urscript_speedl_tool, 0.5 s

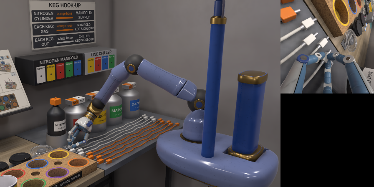R -321 678 1545, -48 70 -54, -88 -36 31, 10, tips 0 -15 145, 7 4 142, -13 9 146. Base. Camera 702, 1 26 97, 100 -2 0

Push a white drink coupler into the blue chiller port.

speedl(in_tool([0.044, 0.025, -0.050, 0.00, 0.00, 0.00]), a=5)
rq_move(255)
set_thumb([0.000, 0.002, -0.002])
set_index([-0.002, -0.001, -0.002])
set_middle([0.001, -0.002, -0.001])
set_base([0.000, 0.000, 0.000])
